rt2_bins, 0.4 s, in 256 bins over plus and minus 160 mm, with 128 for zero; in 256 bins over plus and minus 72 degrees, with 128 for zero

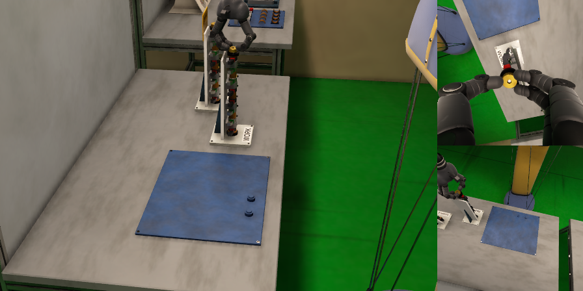R 641 -493 340, 0 0 -100, 89 -45 0, 18, tips 0 -24 158, 15 15 161, -15 18 161. Base. Camera 666 1321 1022, 1 -86 -51, -100 -1 0

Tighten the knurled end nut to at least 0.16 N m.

0 127 126 127 127 128 146 218 128 121 130 128 133 130 128 136 131 128 128 128
